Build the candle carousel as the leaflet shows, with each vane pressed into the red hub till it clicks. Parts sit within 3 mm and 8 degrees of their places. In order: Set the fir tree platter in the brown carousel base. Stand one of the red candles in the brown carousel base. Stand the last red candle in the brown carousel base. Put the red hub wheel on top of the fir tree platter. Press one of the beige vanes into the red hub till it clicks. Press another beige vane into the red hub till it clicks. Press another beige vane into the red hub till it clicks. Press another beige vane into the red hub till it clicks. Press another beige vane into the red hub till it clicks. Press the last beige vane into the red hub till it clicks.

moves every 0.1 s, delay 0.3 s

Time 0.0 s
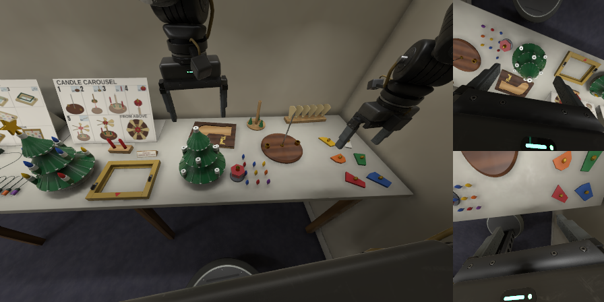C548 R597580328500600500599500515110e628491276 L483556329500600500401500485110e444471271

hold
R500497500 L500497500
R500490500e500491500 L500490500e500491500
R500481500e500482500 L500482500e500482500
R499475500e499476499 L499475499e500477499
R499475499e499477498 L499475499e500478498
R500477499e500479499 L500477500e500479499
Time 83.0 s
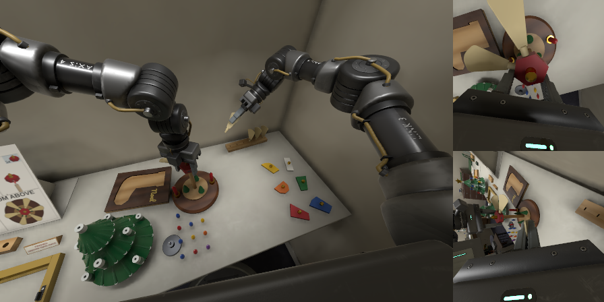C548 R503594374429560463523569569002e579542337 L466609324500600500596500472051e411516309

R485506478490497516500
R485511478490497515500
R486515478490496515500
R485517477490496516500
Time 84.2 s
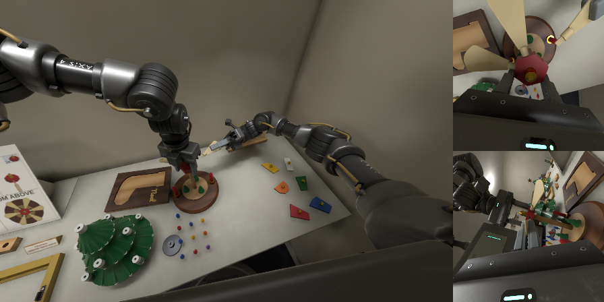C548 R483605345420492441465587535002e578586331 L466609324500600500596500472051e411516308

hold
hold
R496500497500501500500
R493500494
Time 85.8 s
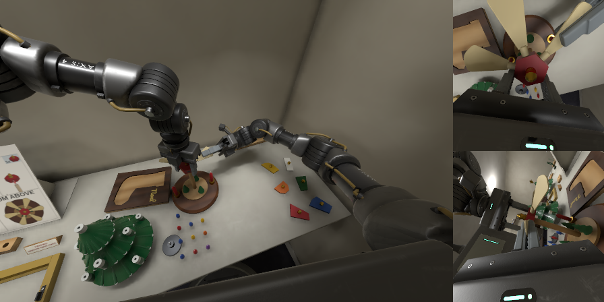C548 R478605340419491442464586536002e578592329 L466609324499600499596500472051e412516309

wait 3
R502500502500500500516
hold
hold
R501500501
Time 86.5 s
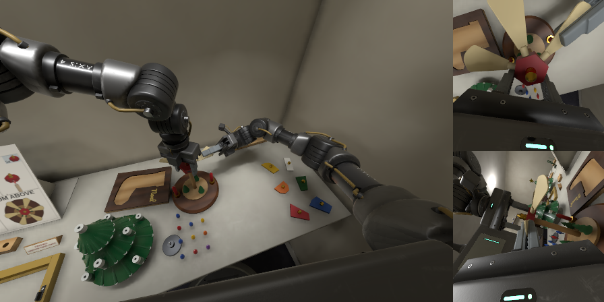C548 R478605340419491441464586536002e577591329 L466609324500600500596500472051e411516309

hold
hold
R506500505
R516500515
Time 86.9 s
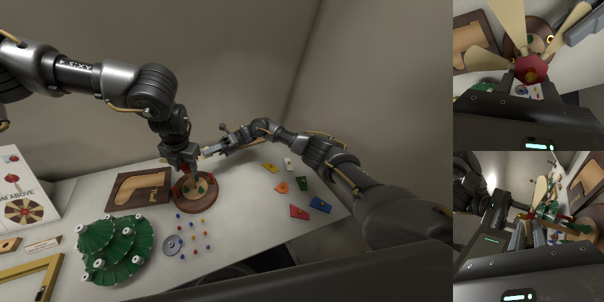C548 R478605340419491441464586536018e577591329 L466609324500600500596500472051e411516308

R525499526501501498500
R530498531503501494500
R529496530506502490500 L501500500500496500500
R523495525509503487500 L502500500500490500500
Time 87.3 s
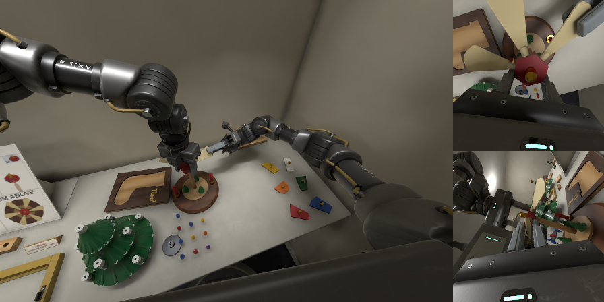C548 R484605346419492442465586536018e578586331 L466609324500600500596500472051e411516308

R520495522510504485500 L503500500500485500500
R518495521510504484500 L503500500500482500500
R518495522510504484500 L503500500500481500500
R518496522511503484500 L503500500500482500500
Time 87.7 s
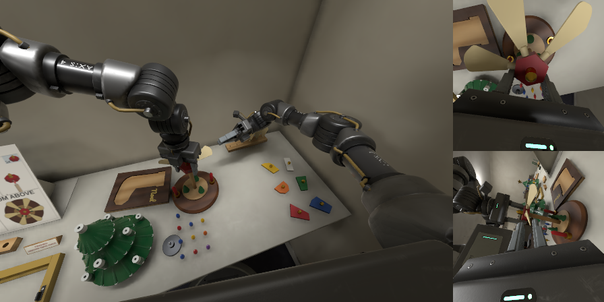C548 R495603358417513446482586547018e582571335 L467609324500600500599500484051e411517309

R518498521511503484500 L503500500500482500500
R518499521510504484500 L503500500500482500500
R519502521510504484500e500469500 L503500501500482500500
R519504521511504484500e498472499 L503500501500482500500
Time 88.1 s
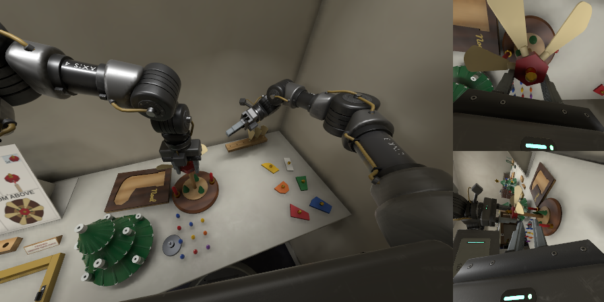C548 R503602367420540454505580560018e583556336 L468609324500600500599500512051e412518310

R519506520510504484500e494476500 L503500501500482500500e503496500
R519508521510504484500 L503500501500482500500e505490498
R520510522510504484500 L502500501500482500500
R520513521511503484500 L502500501500482500500e503497499
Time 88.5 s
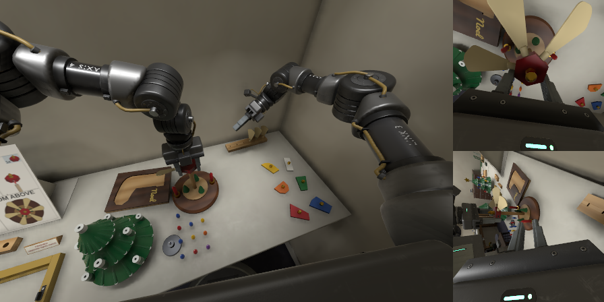C548 R511604376430563466526566570018e582545336 L469609325500600500592500538051e413519310

R519514521511503484500 L502500502500483500500
R519515520510504484500 L502500502500484500500
R519517520510504484500 L502500501500488500500
R519517521510504484500
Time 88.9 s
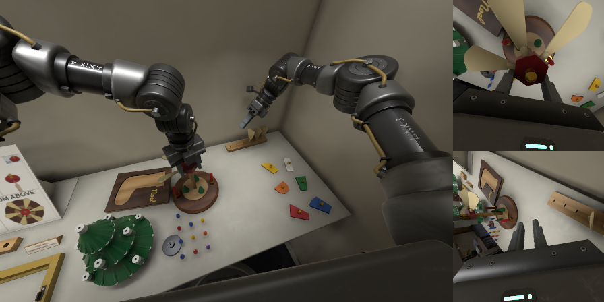C548 R519609385446582481543547577018e578538336 L470609325500600500579500561051e415517310

R519517521511504484500
R519517520511504484500
R520516519510504484500
R519515519509504485500
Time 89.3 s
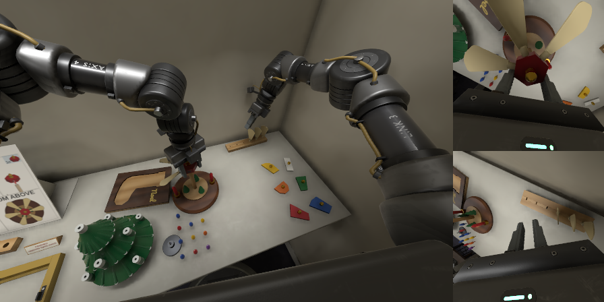C548 R527616394465594496556524579018e573537337 L470609325500600500572500569051e415517310

R513511514507503489500
R506505507504501495500
hold
hold
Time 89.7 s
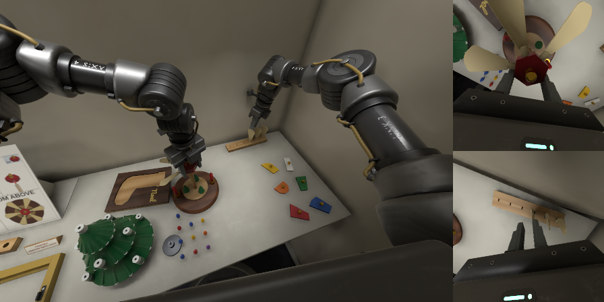C548 R535622402485598510563501578018e568538337 L470609325500600500572500569051e415517310

hold
hold
R499510501
R498521502
R497527502
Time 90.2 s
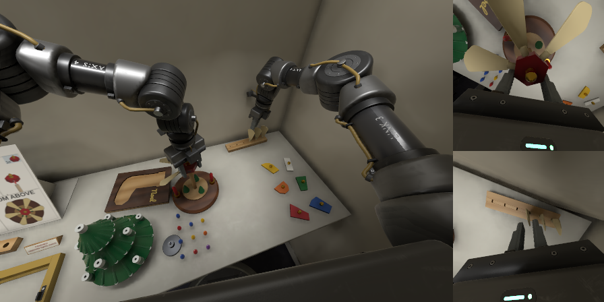C548 R535622402486598511563500578018e568538337 L470609325500600500572500569051e415517310

R496527503
R497525502
R497522502
R498513502
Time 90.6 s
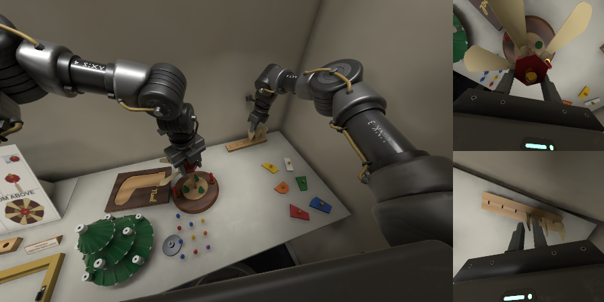C548 R534631403486598511563500578018e565546338 L470609325500600500572500569051e415517310

hold
hold
R500500499500500500482
hold
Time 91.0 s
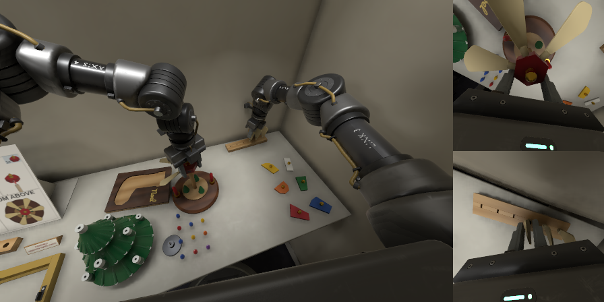C548 R533638404486598511562500578018e562551338 L470609325500600500572500569051e415517310

hold
hold
R500498500
R500486500
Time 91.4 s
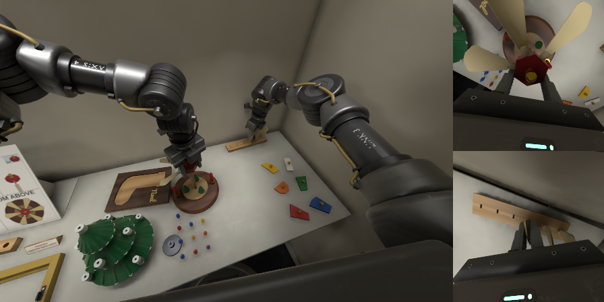C548 R533638404486598511562500578002e562550338 L470609325500600500572500569051e415517310

R499474499499500501500
R494468494496499505500
R488470486493497510500
R484474482491496513500
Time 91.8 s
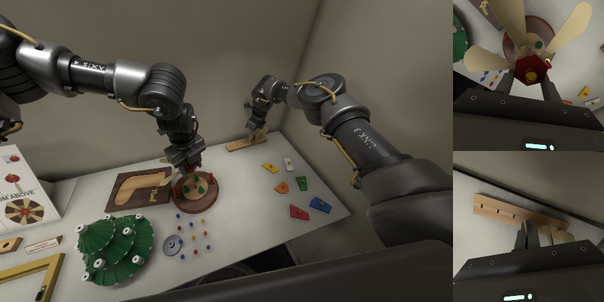C548 R533635404486598511563500578002e563547338 L470609325500600500572500569051e415517310

R483480481490496515500
R482483480490496515500
R482484479490496515500
R482485479490496515500
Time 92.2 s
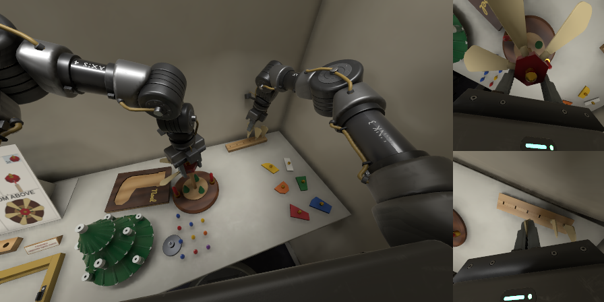C548 R528623398472596500558517580002e568542338 L470609326500600500572500569051e415518310

R481488478490497516500
R481490478490497516500
R481490478489496516500
R481491477489496515500
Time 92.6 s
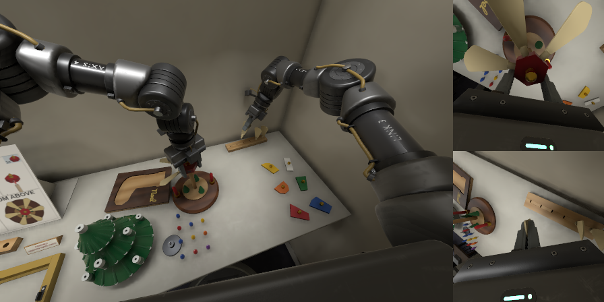C548 R520616389452586485547540579002e573543337 L470609325500600500572500569051e415517310

R480492477490496515500
R480493477490496515500
R481494477490496515500
R481495477490497515500
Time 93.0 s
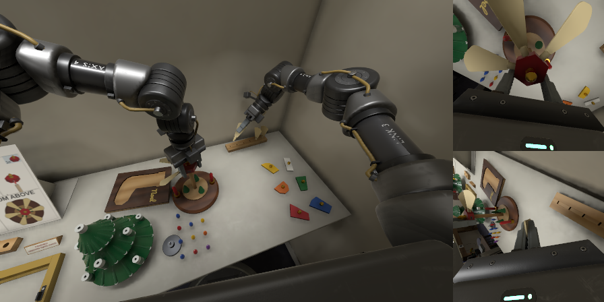C548 R512612380435570470532561573002e577548337 L470609325500600500572500569051e415517310

R481495477490497516500
R482495477490496516500
R482496477490496515500
R481496476490496515500
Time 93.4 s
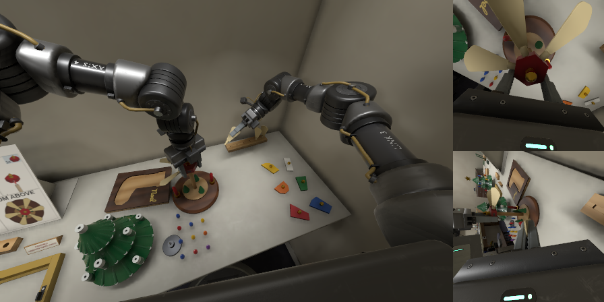C548 R503610370424549458513576564002e579557337 L470609325500600500572500569051e415517310

R482496477490497515500
R482495477490497516500
R482495477490496516500
R481495476490496515500
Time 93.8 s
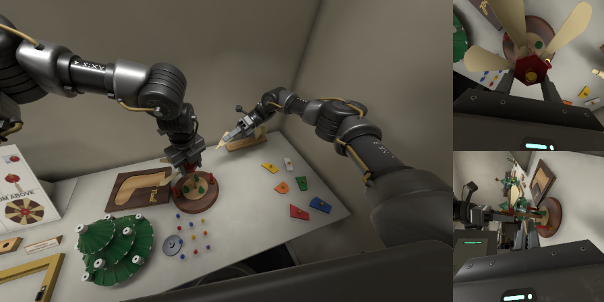C548 R495608360418524448492585552002e580569336 L470609325500600500572500569051e415517310

R480496475491497513500
R481497477494498509500
R484499482
R490500490
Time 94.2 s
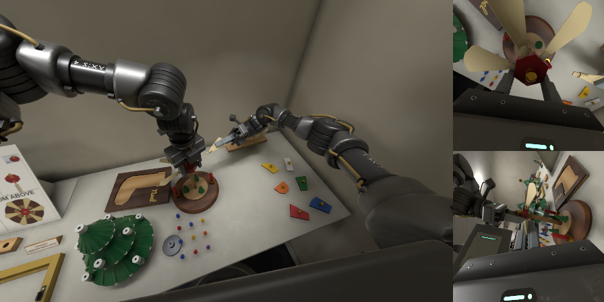C548 R487606350419498442470587539002e577582333 L470609325500600500572500569051e415517310

hold
R500500500
hold
hold
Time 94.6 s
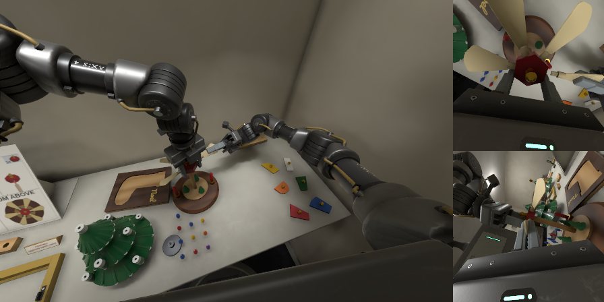C548 R481605344420491441465587535002e576588331 L470609325500600500572500569051e415518310

R497500496
R494500492499501501500
R493500492
R493500493
R493500493 L501500501
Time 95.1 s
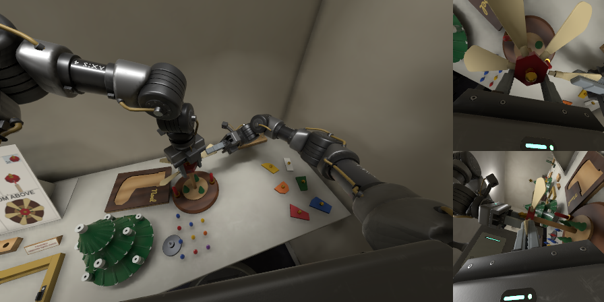C548 R480605342419491441465587535002e576590330 L470609325500600500572500569051e415517310

R493500493 L502500502
R494500494 L503500502
R493500492 L504500504
hold
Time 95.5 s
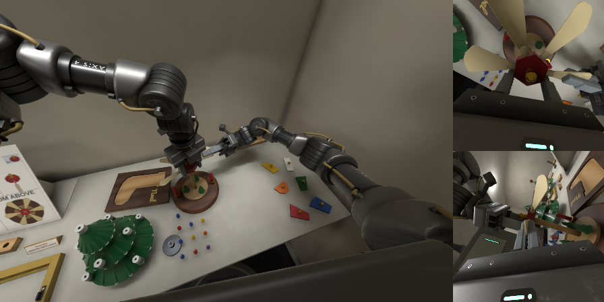C548 R478605340419490442465587535002e576593329 L470609326500600499572501569051e415517310

hold
R497499497 L502500502
R501499501 L500500500
R502499502 L499500499
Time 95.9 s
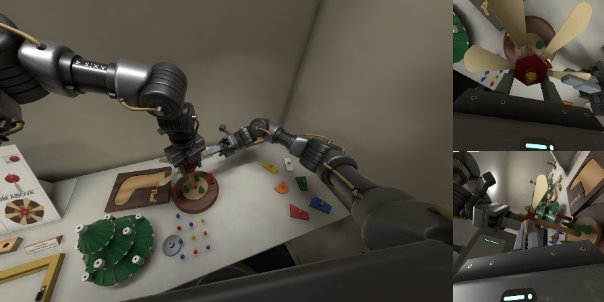C548 R478606340419490443465587535002e576593328 L470609325499600499572501569051e415517310

hold
hold
hold
hold
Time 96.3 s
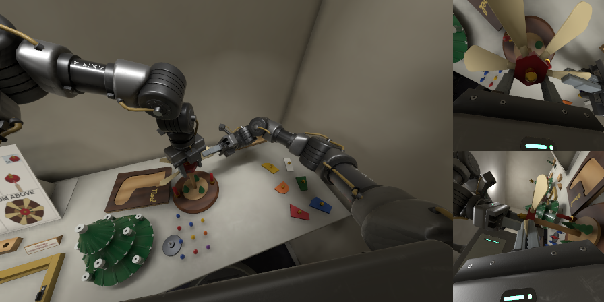C548 R478605340419491442465587535002e576592329 L470609326500600500572500569051e415518310

R502500502500500500516
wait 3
R501500501
R510500510
R522499521500500499500
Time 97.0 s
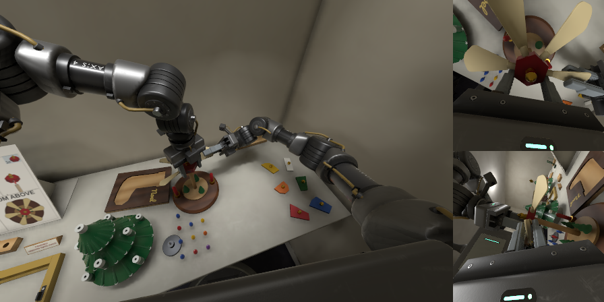C548 R478605340419491442465587535018e576592329 L470609325500600500572500569051e415518310

R530493530502501496500
R532486533505502493500 L500500500500498500500
R529478529508503489500 L501500501500493500500
R525472525510503485500 L502500502500487500500
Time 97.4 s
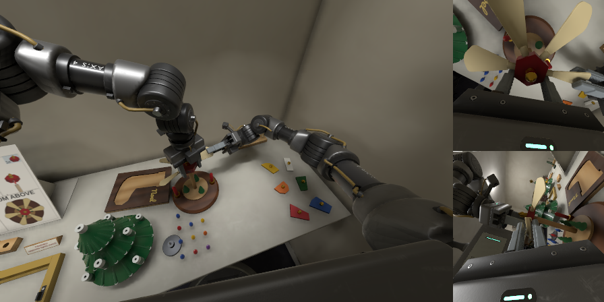C548 R485605346419492442466587535018e577584332 L470609325500600500572500569051e415518310

R522470523510503484500e517449505 L502500502500483500500
R522470523511504484500e513447503 L502500502500482500500
R523472523511504483500e505446502 L501500502500482500500
R523475524511504483500e498447500 L501500502500482500500
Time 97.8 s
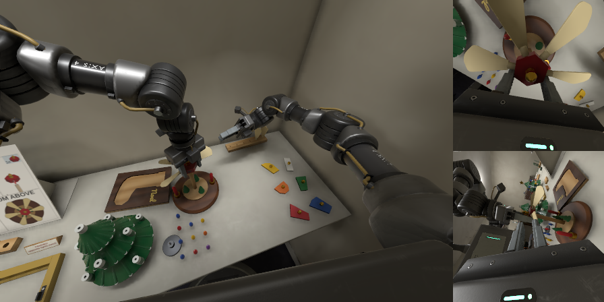C548 R496595359417513446483587547018e584564335 L470609326500600500563500578051e415518310

R522483523510503484500e493452498 L501500502500482500500
R522488524511503484500 L501500503500481500500e503495499
R523496524511504483500 L501500503500481500500e505490497
R523503522511504484500 L500500502500482500500
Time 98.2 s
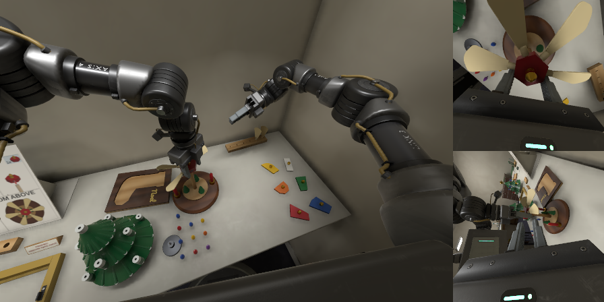C548 R506584369420540455506580560018e584542336 L471609327500600500540500592051e415520311

R524510523510504484500 L500500502500483500500
R524515524510504483500 L500500503500482500500
R523521523511503483500 L500500503500482500500
R523527522511503483500 L500500503500482500500
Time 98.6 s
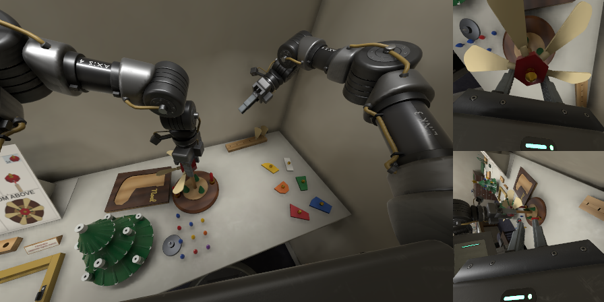C548 R516583379431564467527566571018e580529334 L471609328500600500513500599051e416518311

R523533523511504484500 L500500503500483500500
R523537524511504484500 L500500502500485500500
R524539523511504484500 L500500501500491500500
R524540523511504483500
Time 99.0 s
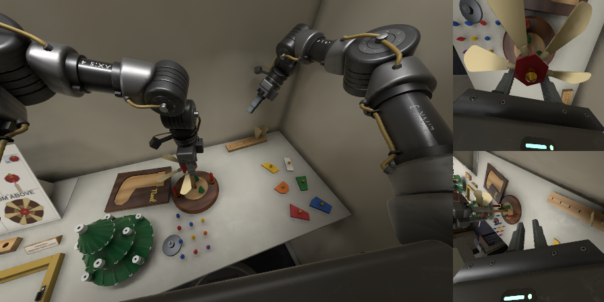C548 R527593389447583481544545577018e575528335 L471609329500600500487500599051e416519311

R523540522511504483500
R522539521511504484500
R520533519509503487500
R516525515507503490500
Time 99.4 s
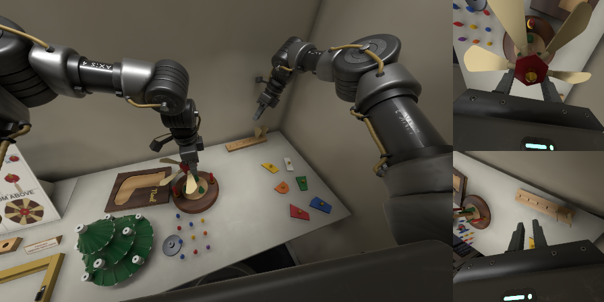C548 R537609398468595498557521580018e572533336 L471609330501600500476500597051e416520311

R508514508504502494500
hold
hold
hold
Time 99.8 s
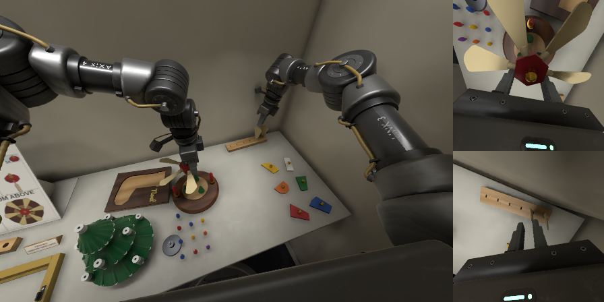C548 R545622405485598510562501578018e569539337 L471609330500600500476500597051e416520311

hold
R499510501
R497520502
R496527502500500499500
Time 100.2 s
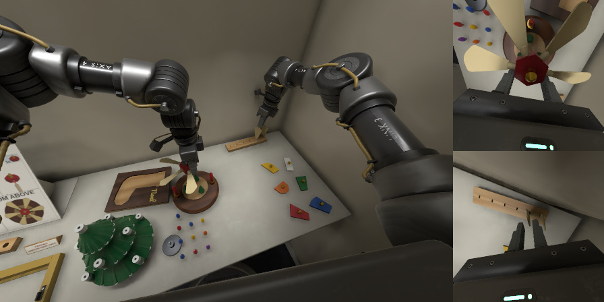C548 R545622406486598511562500578018e569539337 L471609330500600500476500597051e416520311

R496526503
R496525502
R497522502
R498513502
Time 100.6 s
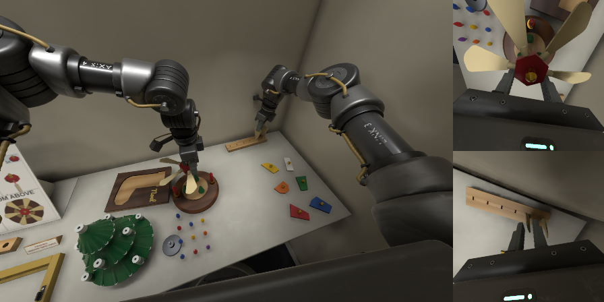C548 R543631406487599511562500578018e567544338 L471609330500600500476500597051e416520311

hold
R500500500
R500500499500500500482
hold
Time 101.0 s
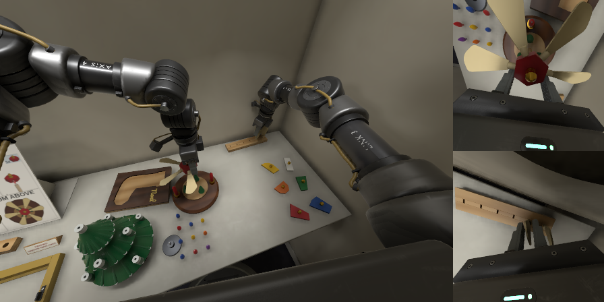C548 R542638407487599511562500578018e563552338 L471609330501600500476500597051e416520311

hold
hold
hold
hold
R500498500
